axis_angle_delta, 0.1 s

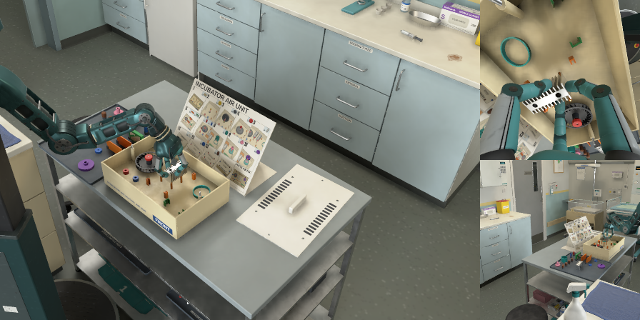R 220 -480 138, 2 -1 -100, 11 99 0, 29, tips 0 -24 151, 16 9 150, -23 13 151. Base. Camera -1070 -787 1308, 76 4 -65, 9 -100 4

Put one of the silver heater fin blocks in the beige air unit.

position: 0.0 0.0 -1.6; gripper: 1.4; thumb: -0.2 3.0 -1.8; index: -1.2 -0.6 -0.6; middle: 3.1 -3.1 -2.8
base: 0.0 0.0 0.0
